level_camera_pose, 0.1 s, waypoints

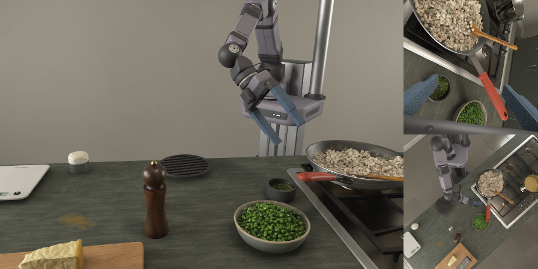R 236 286 859, 56 69 -46, 21 -66 -73, 128. Camera 475, 0 33 94, 100 -1 0
R559572465556569454521434427128

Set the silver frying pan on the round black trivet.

R558575458562553442501426433128
